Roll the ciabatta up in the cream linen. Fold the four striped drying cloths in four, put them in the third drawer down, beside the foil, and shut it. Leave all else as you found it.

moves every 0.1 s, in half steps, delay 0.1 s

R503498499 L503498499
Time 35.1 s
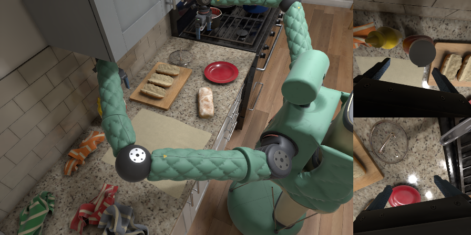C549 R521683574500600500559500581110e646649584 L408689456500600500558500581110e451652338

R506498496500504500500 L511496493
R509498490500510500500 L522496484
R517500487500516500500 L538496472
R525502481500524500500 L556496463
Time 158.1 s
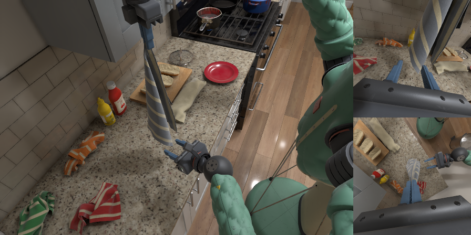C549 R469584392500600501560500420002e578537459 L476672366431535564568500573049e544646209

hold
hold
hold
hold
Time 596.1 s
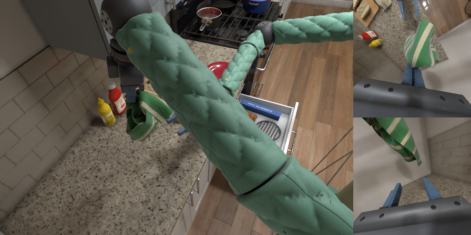C549 R479653373419501441441500581056e595651510 L459593351479598505517509402004e554585264

L504496495491534501500e498494514
L506496496493532502500
L508492496493530502500
L505494497494524500500
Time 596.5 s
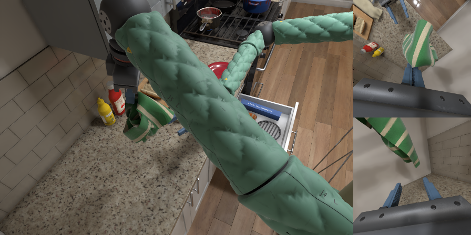C549 R479653373419501441441500581056e595651510 L459593351480598505493503400004e555583263

L503496497496516501500
L503498499497508501500
hold
hold
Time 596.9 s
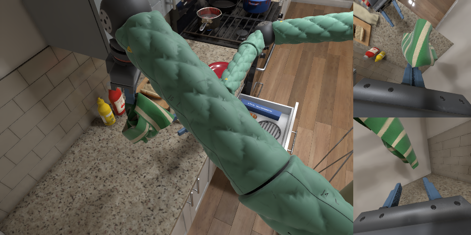C549 R479653373419501441441500581056e595651510 L459593350480598504485501401004e555583263

hold
L504496499
hold
hold
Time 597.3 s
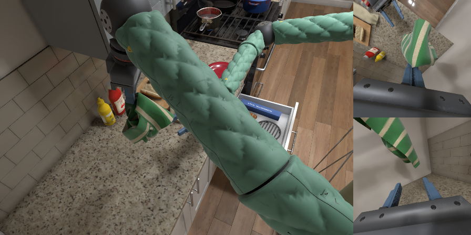C549 R479653373419501441441500581056e595651510 L459593350480598504485501401004e555583263

hold
hold
hold
hold
hold
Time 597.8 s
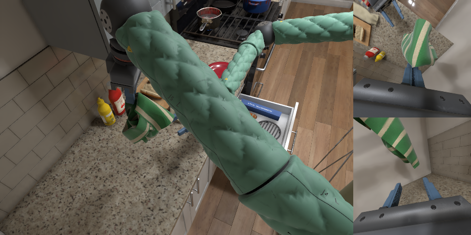C549 R479653373419501441441500581056e595651510 L459593350480598504485501401004e555583263

hold
hold
R499496496499504504491
R496494494498510506500
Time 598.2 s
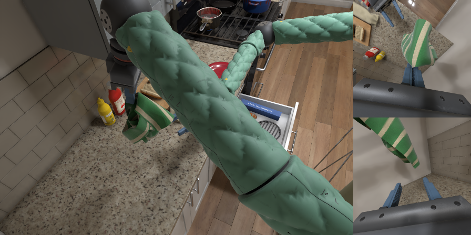C549 R479653373419500441441500581056e595652510 L459593350480598504485501401004e555583263

R493494489498518508500
R488492486497524510491e487546450
R487492483496526511500
R486490485496530511496
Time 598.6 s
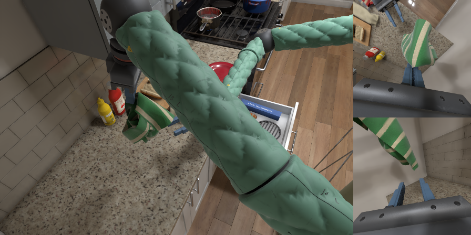C549 R476652371412494453453499588039e593661501 L459593350480598504485501401004e555583263

R488492486496530511500
R488490486494528513500
R489490488494528513500e485544428
R492492487496526511500
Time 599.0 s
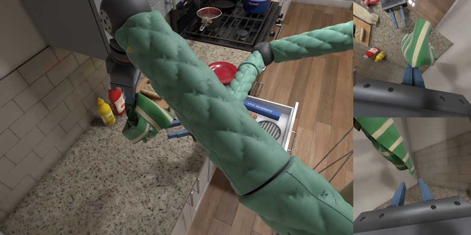C549 R473651368405485473473499596035e591671488 L459593350480598504485501401004e555583263

R495492490498522508500
R497494495498514506500
R500494500499508504500
hold
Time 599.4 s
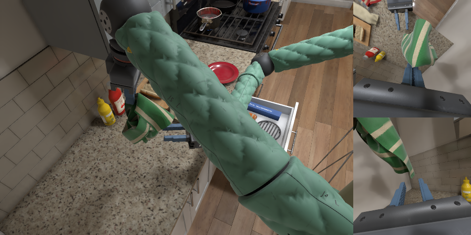C549 R471650366403479487487499599035e590675480 L459593350480598504485501401004e555583263

hold
hold
hold
hold
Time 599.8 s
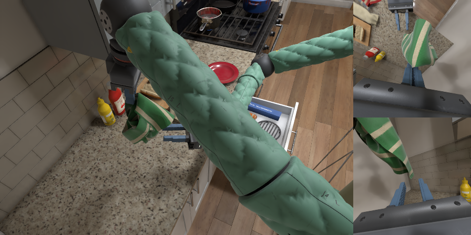C549 R471650366403479488488499599035e590675480 L459593350480598504485501401004e555583263

hold
R501496503
hold
hold
R503496503
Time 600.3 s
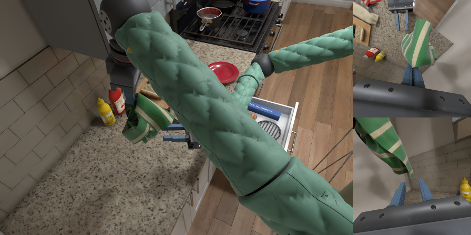C549 R471650366403479488488499599035e590675480 L459593350480598504485501401004e555583263

hold
hold
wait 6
R496496499499502502500
R489494494499506504500
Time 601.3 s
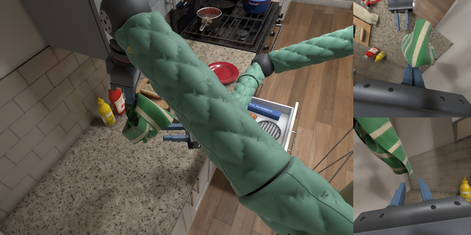C549 R471650366403479488488499599035e590676480 L459593350480598504485501401004e555583263

R480492491498510506500
R470490490498512506500e478500451
R465488491498512508500e476494450
R464484495498510506500
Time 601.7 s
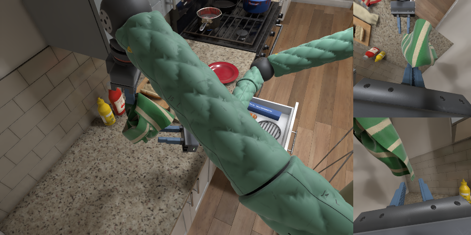C549 R465649364403475495495500600035e586676471 L459593350480598504485501401004e555583263

R465486499501506504500
R468486502
R475488505
R484488503
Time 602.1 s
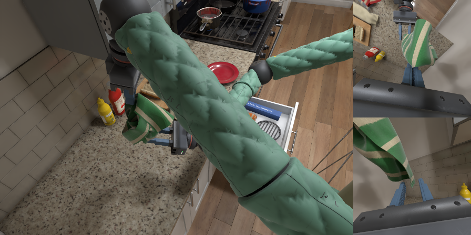C549 R457647363404472499499500600035e583674466 L459593350480598504485501401004e555583263

R492492504
hold
R504496501
hold
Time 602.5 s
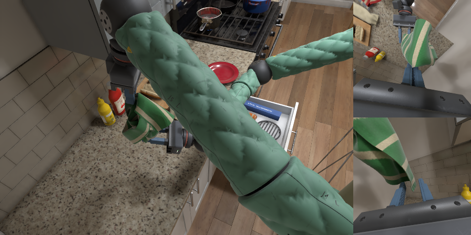C549 R455646364404472499499500600035e583674466 L459593350480598504485501401004e555583263

hold
hold
hold
hold
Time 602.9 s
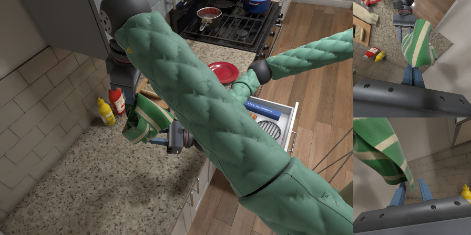C549 R455646364404472499499500600035e583674466 L459593350480598504485501401004e555583263

hold
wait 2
R504496501498500499491
hold
hold
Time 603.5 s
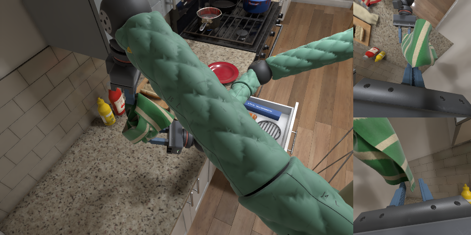C549 R455646364404473499499501600031e583674466 L459593350480598504485501401004e555583263

R503496503500500500491
R503496503500500500491
R501496503500500500491
R502496501500500500493
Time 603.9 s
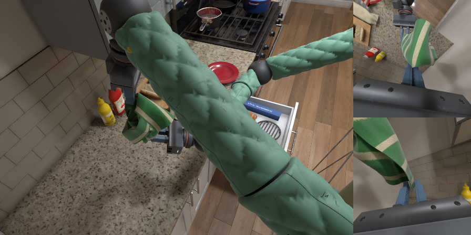C549 R455646364404473499499501600013e583674466 L459593350480598504485501401004e555583263

R504496501500500500495
R504496501499500502497
R503496503499500502497
hold
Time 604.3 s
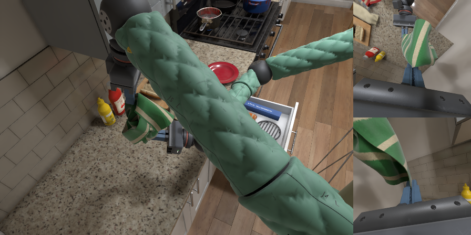C549 R455646364404472499499501600002e583674466 L459593350480598504485501401004e555583263

hold
R504496501500500500497
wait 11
R505494510505502497500e491488501 L502500501502498501500
R509492518511504493500 L499504497504492501500
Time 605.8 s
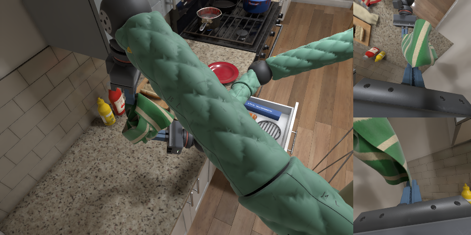C549 R455646364404473499500499600002e582673467 L459593350479598504486502401004e555583263

R515488526517504487500 L496510494506486502500
R519486533523504482500 L494514494506482502500
R519480538527506481500 L492516491506480500500
R517476539527508481500e488454536 L492516491508480501500
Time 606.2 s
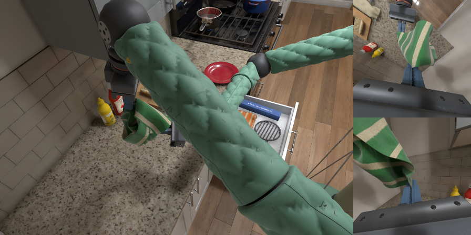C549 R458644370401485499502483599002e582667476 L457597348478597506499506400004e555586261

R518476537528508479500e485448533 L490518491508478502500
R517476533529506480500e486448529 L491516489508476502500
R517476531529506480500e486450525 L492514491508478502500
R516474530528506479500e485448520 L494514494510478503500
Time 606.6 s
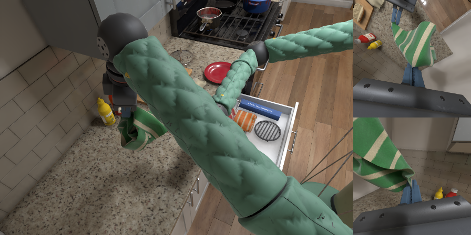C549 R462639378400500503503462592002e580656484 L454601345476597508515512402004e556590259

R514472528528504479500 L495514496510478503500
R512472523528502479500 L495510496508480501500
R512470523528498478500 L495512496508482501500
R512468523526496477500 L494512498510484503500
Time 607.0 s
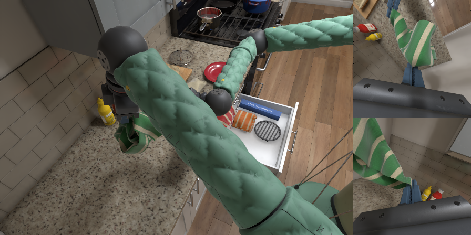C549 R464634383401515506496443582002e578643490 L452605344473596511530519406004e556593257

R512466521524494478500 L496512499510484503500
R510466520526494477500e487436513 L497510497510484501500
R510464520526494477500e486432510 L494508498510484501500
R511462518526494477500 L494510498510484501500
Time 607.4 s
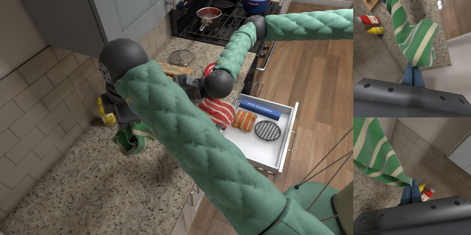C549 R466627387405530506482430569002e576629495 L451608343470594514541526412004e557597255

R509462518526494477500 L496512499510486501500
R507458517526494477500e492474493 L496510499510486503500e494512511
R508458515526494477500e486440491 L496508499508484502500
R508460515526494477500 L497506501508484501500
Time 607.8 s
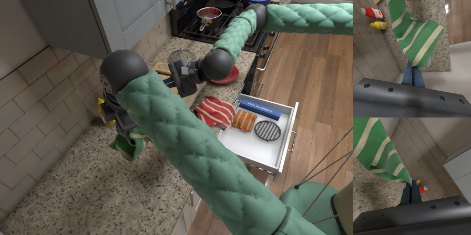C549 R467619390411545509466422553002e574616496 L449611343467593517550533420004e558599253

R506454514524494478500 L497506501510486501500
R507456511523494480500 L497504501510486503500
R506466508518496485500 L499504502506488502500
R504476506512498489500 L501500503504492501500
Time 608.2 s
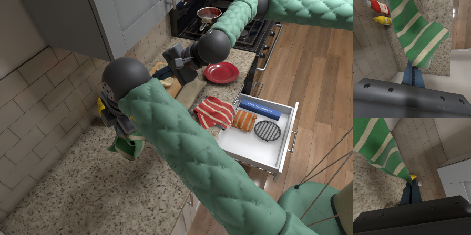C549 R468610393419556514452421537002e573604494 L448613343465591520558538428004e558602252

R503484503
R502494501503500499500
L503496503
hold
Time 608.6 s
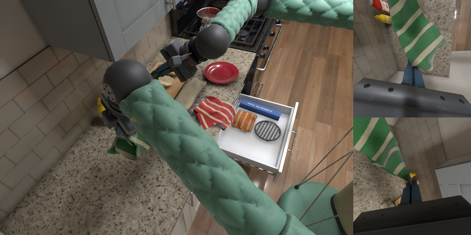C549 R468610393419557515450421535002e572602493 L448613343464591520558538428004e558603252

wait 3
L503496503
L503496505
hold
hold
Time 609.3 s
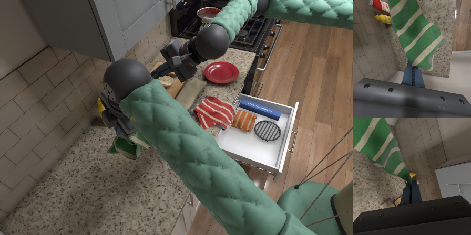C549 R468610393419557515451421536002e572602493 L447613343464591520558538428004e558603252

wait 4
L504496501500500500537
hold
L503496503
hold
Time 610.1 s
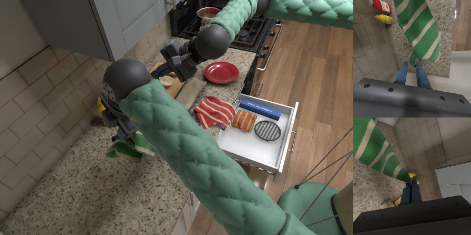C549 R468610393419557515451421536002e572602493 L448613343464591520558538428040e558603252

hold
hold
hold
hold
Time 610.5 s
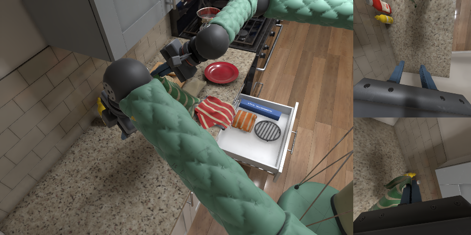C549 R468610393419557515451421536002e572602493 L448613343464591520558538428041e558603252

L504496501
hold
hold
hold
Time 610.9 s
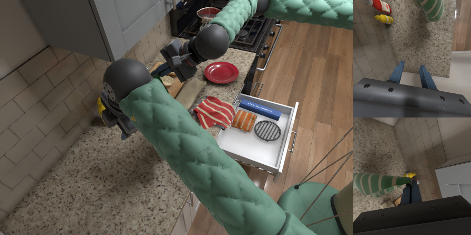C549 R468610393419557515451421536002e572602493 L448613343464591520558538428041e558603252

hold
hold
hold
R503492503501498498500 L506492494506496502500
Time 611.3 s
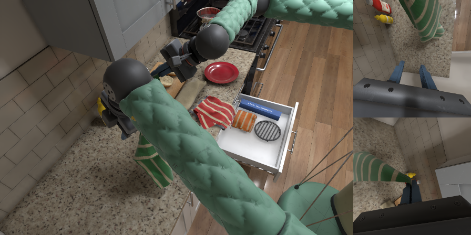C549 R468610393419557515451421536002e572602493 L448613343464591520558538428041e558603252

R503488503 L509490484511490504500
R506484502503498497500 L516490476517484505500
R507484498506496496500 L522492476521482507500
R504484499504496495500 L528498479528480505500e519536466
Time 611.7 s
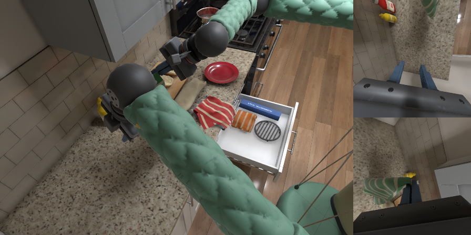C549 R468608393420559515448421533002e572600493 L450612339459588525563547438041e562607244

R504486501502498494500 L531506489533480502500e521542467
R504488501502500492500 L532516498534482500500e522552471
R503490503504500493500 L535526503534482500500e524558472
R503488503504498495500 L534532505532482500500
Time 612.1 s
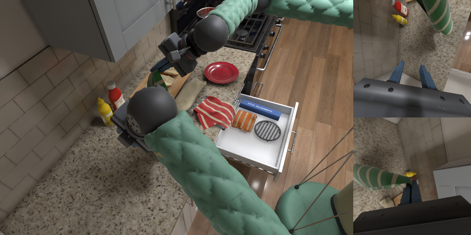C549 R468605393423562516444423531002e571598492 L456615337453580539570560461041e570616233

R503490505502498494500 L534536505532482500500
R504490506502498494500 L534540507534482500500
R505490504502498494500 L534542507534482500500
R506488502504498495500 L530540510532482500500
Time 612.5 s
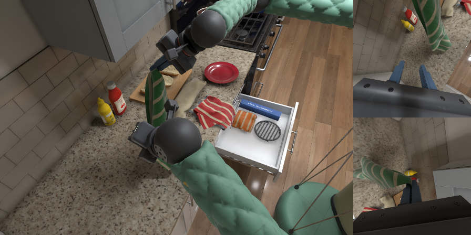C549 R468604393425565516441425528002e571596492 L463624337447569550574566487041e578629224

R504490501504498495500 L530540510532482500500
R504492501502498494500 L530542510533486496500
R503492503502498494500 L530540510534490492500
R503490503502498494500 L531540514533492488500
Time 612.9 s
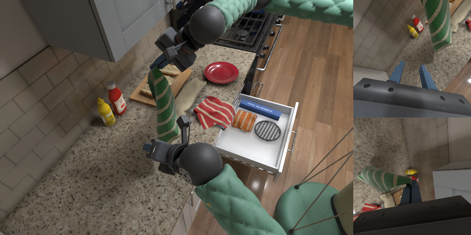C549 R468602393428567516437427526002e571594490 L469633338442557559575564512041e586641219

R504490501502498494500 L533540515534494486500
R504490501503498497500 L532542517534496486500e526548498
R506492502503496497500 L532542517534496486500
R506490502501496496500 L534540519532496485500
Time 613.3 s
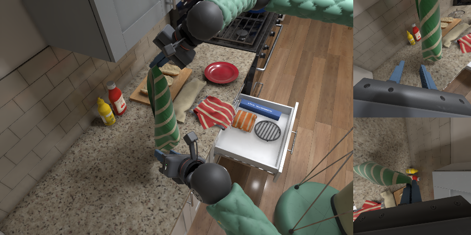C549 R469601393430570516434428523002e570593490 L476644342445545571581548533041e594650216

R503490503502498494500 L535544522534494486500
R503490503502498494500 L533544523534494486500
R503492503501498496500 L533548523535496484500
R503492503501496496500 L532546525534496486500
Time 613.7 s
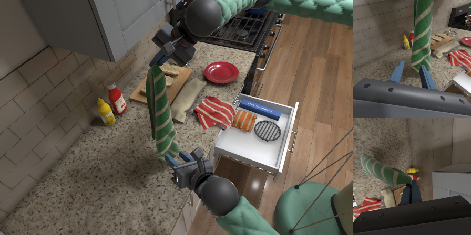C549 R469600393432572516431431521002e570591489 L482653345447534578584531545041e601662216

R503492503504496495500 L530546524532494485500
R505492504 L530546524532494485500
R506492502501498496500 L528542524530494486500
R504494501501498496500 L523534520524496491500
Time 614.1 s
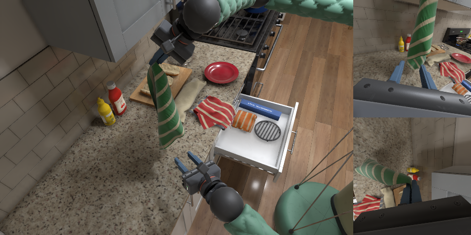C549 R469599393434573516429432519002e570590489 L488664350446520582584508553041e609674219

L516522516516498495500
R503496503501500498500 L508510509
hold
L503496503500500500500
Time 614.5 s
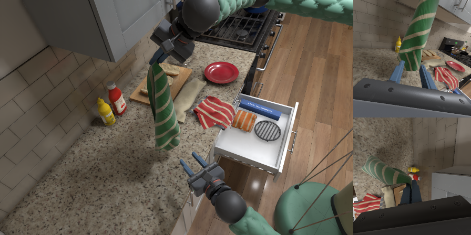C549 R469598393435575516428433518002e570590488 L490669352446514583584500555041e611678220

hold
hold
hold
hold
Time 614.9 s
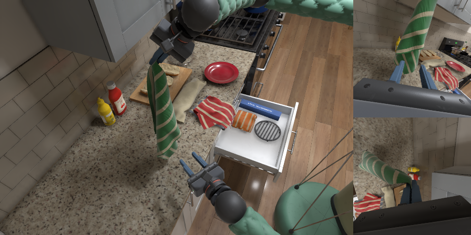C549 R469598393435575516428433518002e570590488 L490669352446514583584500555041e611678220

hold
hold
R505498504 L503496505
hold
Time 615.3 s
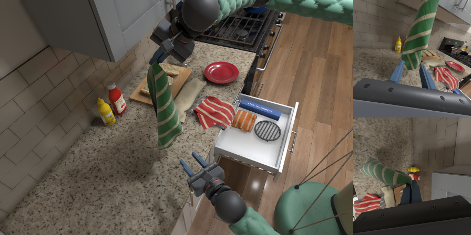C549 R469598393435575516428433518002e570590488 L490669352446514583584500555041e611678220

hold
R503496503
hold
hold
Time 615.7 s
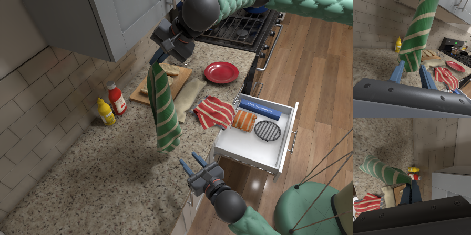C549 R469598393435575516428433518002e570590488 L490669352446514583584500555041e611678220

hold
hold
hold
hold
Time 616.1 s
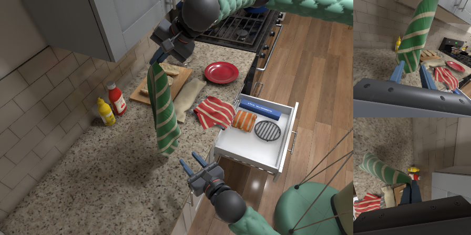C549 R469598393435575516428433518002e570590488 L490669352446514583584500555041e611678220

hold
hold
hold
hold
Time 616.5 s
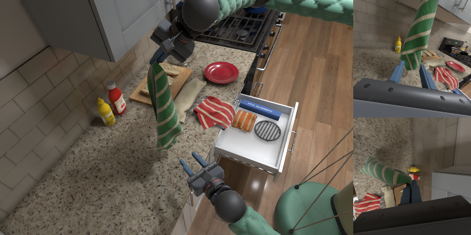C549 R469598393435575516428433518002e570590488 L490669352446514583584500555041e611678220

hold
hold
hold
hold
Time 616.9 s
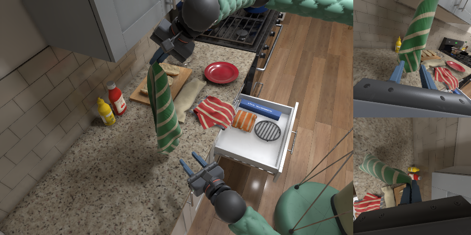C549 R469598393435575516428433518002e570590488 L490669352446514583584500555041e611678220

hold
hold
hold
hold
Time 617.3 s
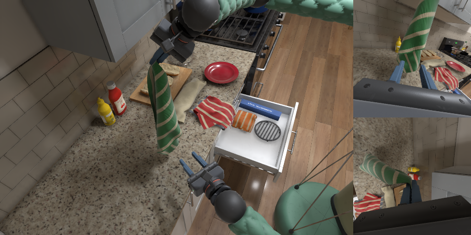C549 R469598393435575516428433518002e570590488 L490669352446514583584500555041e611678220

hold
hold
hold
hold
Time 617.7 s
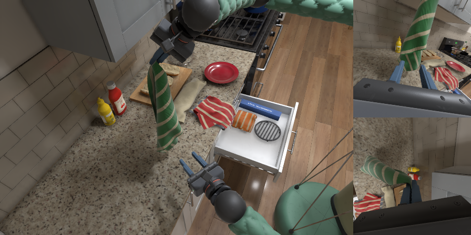C549 R469598393435575516428433518002e570590488 L490669352446514583584500555041e611678220

hold
hold
hold
hold
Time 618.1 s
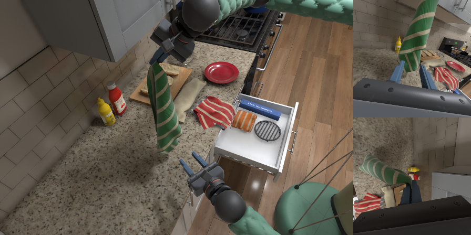C549 R469598393435575516428433518002e570590488 L490669352446514583584500555041e611678220

hold
R503496503500498500500
R503496503504494499500
R501496503508490501500
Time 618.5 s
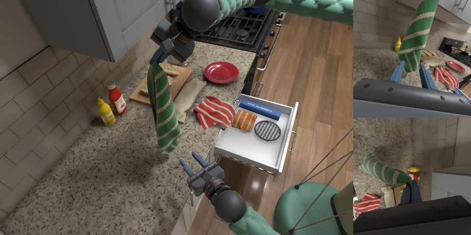C549 R469598393435575516427433517002e570590488 L490669352446514583584500555041e611678220

R499496504513484500500
R499494504517478499500
R499492504520472498500
R499492504521470498500e501486498
